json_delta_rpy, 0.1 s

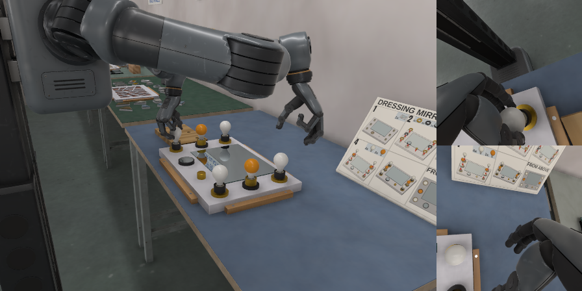R 586 -188 216, -35 21 -91, 67 -63 -40, 68, tips 16 5 124, 27 89 125, 6 89 124, -13 40 66. L 390 257 106, 42 6 -91, 85 34 41, 35, tips 18 -17 124, 26 -69 125, 6 -70 125, -14 -42 57. Base. Camera 19 -869 507, 41 84 -36, 90 -44 1

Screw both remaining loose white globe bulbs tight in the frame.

{"left": {"position": {"x": 0.4, "y": 0.6, "z": 0.3}, "rotation": {"roll": 0.0, "pitch": 0.1, "yaw": -11.3}, "grip": 0.22}}
